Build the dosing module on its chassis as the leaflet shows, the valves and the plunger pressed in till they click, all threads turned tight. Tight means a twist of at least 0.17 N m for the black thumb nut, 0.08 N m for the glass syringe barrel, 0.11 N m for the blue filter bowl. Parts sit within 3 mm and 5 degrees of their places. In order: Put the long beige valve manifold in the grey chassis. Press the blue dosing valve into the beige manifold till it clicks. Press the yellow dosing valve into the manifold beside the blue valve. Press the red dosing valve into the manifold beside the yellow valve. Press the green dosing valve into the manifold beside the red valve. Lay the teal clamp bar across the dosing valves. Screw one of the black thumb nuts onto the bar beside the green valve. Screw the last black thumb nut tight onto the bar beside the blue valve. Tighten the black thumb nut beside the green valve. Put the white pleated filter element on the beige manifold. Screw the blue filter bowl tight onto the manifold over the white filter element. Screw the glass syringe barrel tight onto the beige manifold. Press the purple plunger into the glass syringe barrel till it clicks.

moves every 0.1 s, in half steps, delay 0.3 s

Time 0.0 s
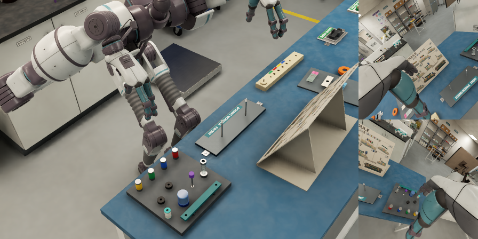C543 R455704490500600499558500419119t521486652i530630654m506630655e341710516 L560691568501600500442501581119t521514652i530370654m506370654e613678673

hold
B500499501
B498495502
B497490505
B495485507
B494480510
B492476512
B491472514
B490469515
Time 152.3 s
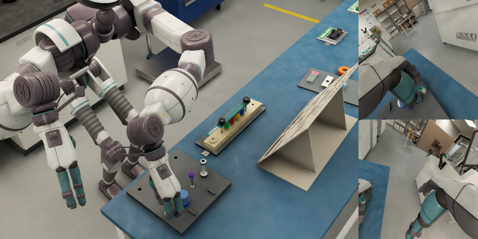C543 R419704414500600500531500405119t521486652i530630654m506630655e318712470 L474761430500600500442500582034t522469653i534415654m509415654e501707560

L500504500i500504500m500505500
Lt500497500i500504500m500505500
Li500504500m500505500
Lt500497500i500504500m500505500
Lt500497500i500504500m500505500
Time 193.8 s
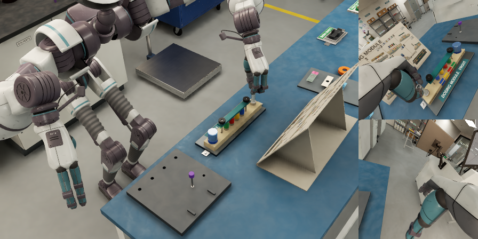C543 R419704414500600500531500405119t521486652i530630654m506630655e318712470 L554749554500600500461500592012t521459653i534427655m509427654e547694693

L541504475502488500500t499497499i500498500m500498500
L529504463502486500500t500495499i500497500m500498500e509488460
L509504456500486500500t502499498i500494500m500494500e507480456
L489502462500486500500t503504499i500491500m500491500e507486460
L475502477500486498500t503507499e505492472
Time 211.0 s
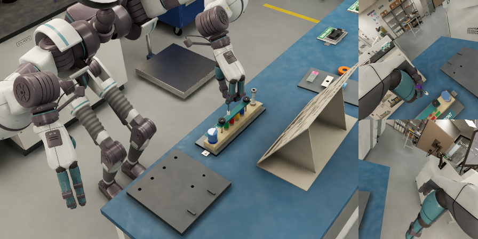C543 R419704414500600500531500405119t521486652i530630654m506630655e318712470 L530722516500600500442500582007t521458653i534430655m509432654e546673652

L561504594t501490497e505542598
L559506590t501491498
L552512582t501493498m500502499
L542518567
L531524547
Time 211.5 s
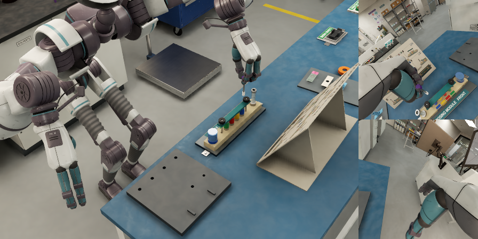C543 R419704414500600500531500405119t521486652i530630654m506630655e318712470 L545722540500600500442500582007t521458653i534430655m509432655e549684678

L519526529i499505498
L510522512e497508520
L504514504e498498506
L500506500
hold
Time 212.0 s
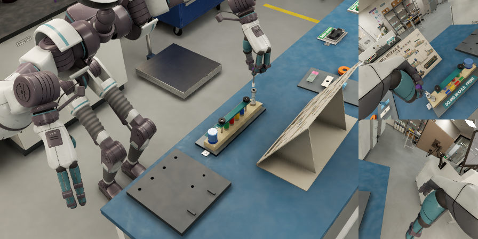C543 R419704414500600500531500405119t521486652i530630654m506630655e318712470 L554727554500600500442500582008t521459653i534430654m509431654e548690690

hold
hold
hold
L500506500
L500512500
L500514500
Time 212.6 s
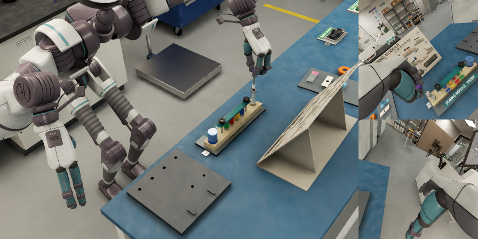C543 R419704414500600500531500405119t521486652i530630654m506630655e318712470 L554728554500600500442499582008t521459653i534430654m509431654e548690690

L500512498
L500512498
L500512498
L500508500
hold
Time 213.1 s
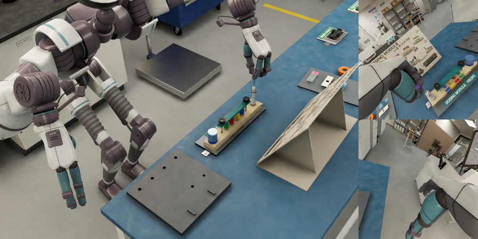C543 R419704414500600500531500405119t521486652i530630654m506630655e318712470 L554731554500600500442499582008t521459653i534430654m509431654e548691690

hold
hold
L500516500t502488497i498508497m500505498
L500532500t503481494i497511496m499508496
L500544500t503480494i497512496
L500544500t503480493i497513495m499509496
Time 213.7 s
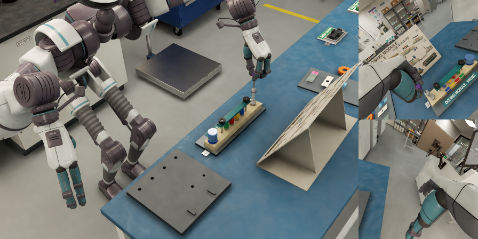C543 R419704414500600500531500405119t521486652i530630654m506630655e318712470 L554733554500600500442500582007t521459653i534431654m509432654e548692690

L500544500e502514504
L500540500498498500500e500508504
L500530500
L498520500
L500516500
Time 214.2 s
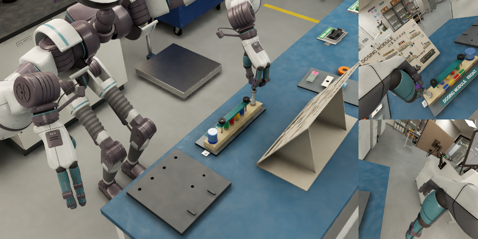C543 R419704414500600500531500405119t521486652i530630654m506630655e318712470 L554745554500600500442500581006t521458653i533431655m508433654e549696690

L500520502t503477493i498514495
L500524502t503474491i497515494m500510495
L500528502t504472489i497516493m499511494
L500528500t504472489i497514494m499512494
L500528500
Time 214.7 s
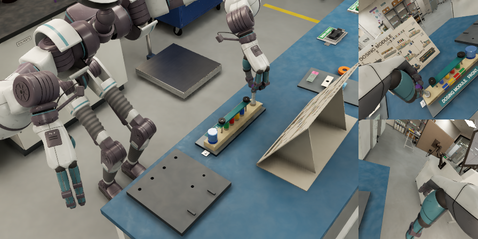C543 R418704414500600500531500405119t521486652i530630654m506630655e318712470 L554746554500600499442501581005t521457653i534431654m509433654e549697691

Li496513495
hold
L502524500
L502510500
L502496502
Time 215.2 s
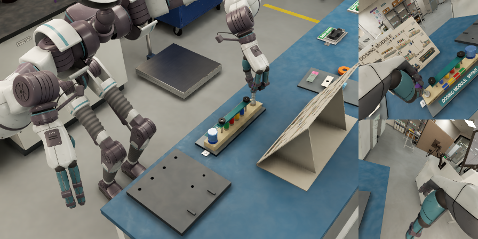C543 R418704414500600500531500405119t521486652i530630654m506630655e318712470 L554746554500600499442501581004t521456652i534431654m508433653e549697691

L502494500502500500500
L500494500
hold
hold
hold
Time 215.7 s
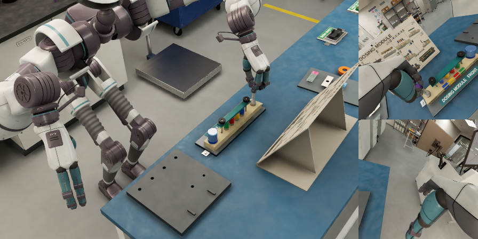C543 R419704414500600500531500405119t521486652i530630654m506630655e318712470 L554746554500600500442500581005t521456652i534431655m508432654e549697691

L500498500t501486496i498508497m500507497
L500500500t499500500i500501500m500501500
Lt500501500i500499500m500499500
hold
Lt500500499i499499500m500499500
Lm500498500
Lt500504500i500495500m500494500
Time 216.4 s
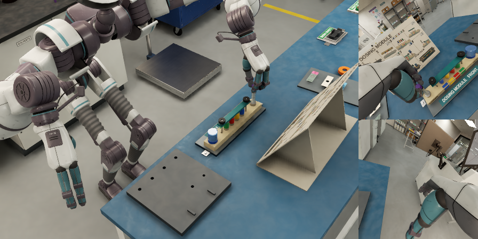C543 R419704414500600500531500405119t521486652i530630654m506630655e318712470 L554746554500600500442500581008t521459653i534429655m508431654e549697691

Lt500509500i500489499m500486500
Lt500512501i500484499m500482500
Lt500507500i500491499m501490500
L500498500t500500501i500499500m501499500
L500486500t500501500i500501500m501500500
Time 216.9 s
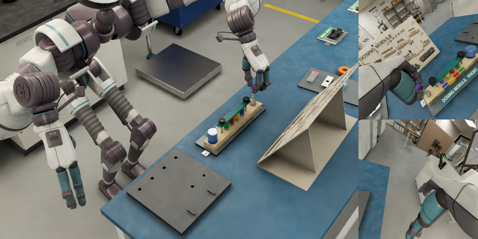C543 R419704414500600500531500405119t521486652i530630654m506630655e318712470 L554746554500600500442500581033t521468653i534415654m508416654e549697691

L500470500t500505500i500497500m500496500e498486500
L494450502t500509500i500492500m500492500e496478500
L486438506t500511500i500489500m500490500e494472502
L470438513t500510500i500490500m500490500
L455446521t500506500
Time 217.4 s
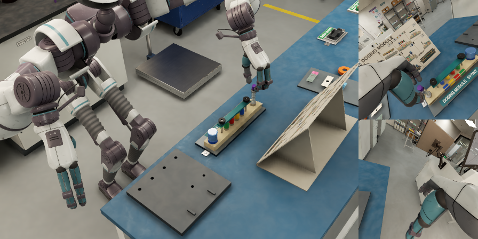C543 R419704414500600500531500405119t521486652i530630654m506630655e318712470 L554740554500600500442500581041t521473653i534412654m509412654e548695691

L441466526
L437480528
L447494522e494490516
L461498517
L476500509
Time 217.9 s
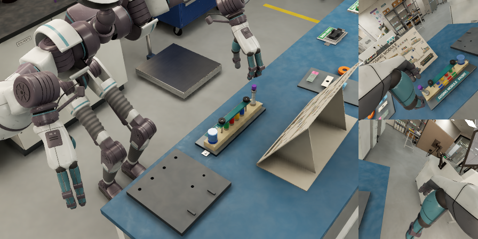C543 R419704414500600500531500405119t521486652i530630654m506630655e318712470 L542729559501600499442501581060t521482653i534402654m509402654e547691694

L486502506
L494500502
hold
hold
hold
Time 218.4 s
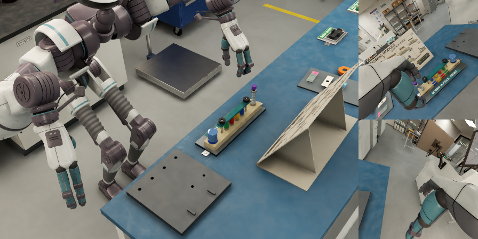C543 R419704414500600500531500405119t521486652i530630654m506630655e318712470 L536729562500600500442500581060t521482653i534402654m509402654e546690696

hold
hold
hold
hold
hold
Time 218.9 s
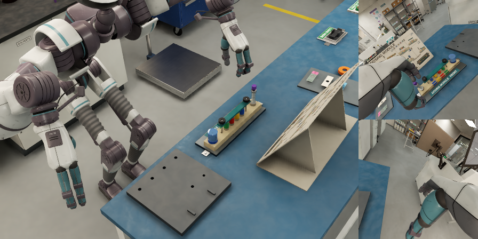C543 R419704414500600500531500405119t521486652i530630654m506630655e318712470 L535728562500600500442500581060t521482653i534402654m509402654e546690696

hold
hold
hold
hold
hold
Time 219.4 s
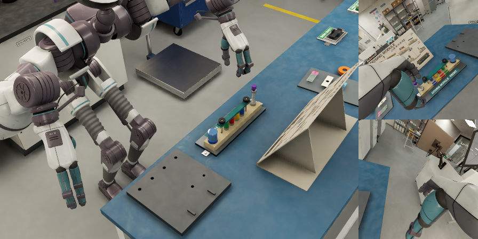C543 R419704414500600500531500405119t521486652i530630654m506630655e318712470 L535728562500600500442500581060t521482653i534402654m509402654e546690696

done
